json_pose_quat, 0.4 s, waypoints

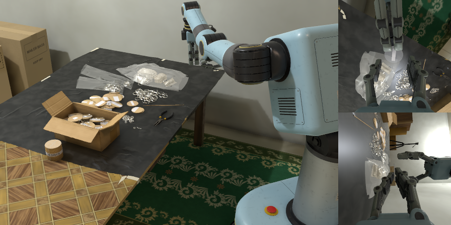R 760 89 547, 23 97 -5, 3 5 100, 3. L 770 129 562, -5 -7 -100, -94 35 2, 65. Camera -774 849 1269, 81 -32 -50, -36 -93 1
{"right": {"position": [0.760, 0.089, 0.547], "rotation": [0.074, 0.092, 0.719, 0.685], "gripper": 0.003}, "left": {"position": [0.770, 0.129, 0.562], "rotation": [0.040, 0.569, -0.821, 0.017], "gripper": 0.065}}

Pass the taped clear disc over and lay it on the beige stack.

{"right": {"position": [0.760, 0.089, 0.546], "rotation": [0.074, 0.092, 0.719, 0.684], "gripper": 0.000}, "left": {"position": [0.764, 0.285, 0.567], "rotation": [0.078, 0.640, -0.764, 0.012], "gripper": 0.077}}
